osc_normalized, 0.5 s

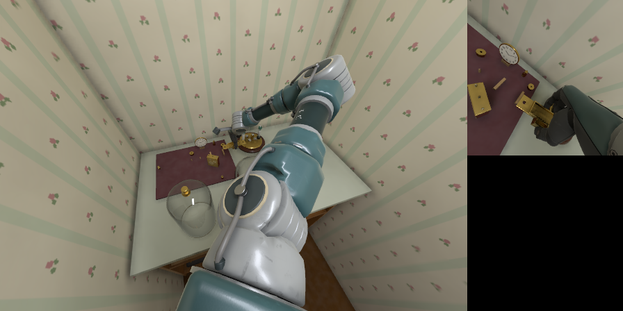R 250 -650 109, -11 3 -99, 56 -83 -9, 24, tips 15 19 124, 14 73 125, 6 45 62, -10 42 56, -22 41 51. Base. Head -73 49. Camera 74 -82 698, 20 -63 -75, -95 -30 0

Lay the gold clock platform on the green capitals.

[-0.330, -0.495, 0.279, 0.015, -0.097, 0.062, 0.81, 0.000, 0.000, 0.000, 0.000, 0.000, 0.000, 0.000, 0.000, 0.000, 0.000, 0.000, 0.000, 0.000, 0.000, 0.000, 0.000, 0.000, 0.000, 0.000, 0.000]
